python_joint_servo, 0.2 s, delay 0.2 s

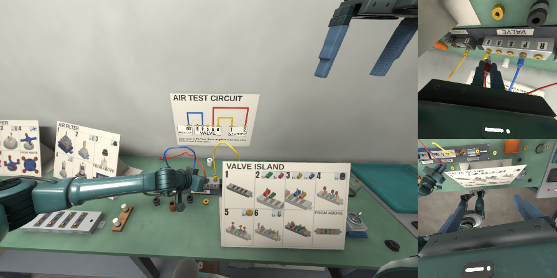R joints -10 139 39 85 -41 109 -154, 366 -311 1400, 0 0 -100, 0 -100 0, 110. L joints 73 28 -98 103 -143 38 -118, 504 -41 974, 49 -57 -66, 64 75 -17, 14. Torso joints 488. Base. Camera 117 -11 1435, 83 -11 -55, -13 -99 0
right.servo_j([-0.183, 2.427, 0.675, 1.492, -0.709, 1.894, -2.684])
right.gripper.move(0.110)
left.servo_j([1.282, 0.495, -1.718, 1.792, -2.504, 0.657, -2.068])
left.gripper.move(0.014)
torso.move(0.488)
base.move(0.000, 0.000, 0.000)

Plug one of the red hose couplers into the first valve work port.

left.servo_j([1.270, 0.394, -1.742, 1.620, -2.592, 0.585, -2.144])
left.gripper.move(0.000)
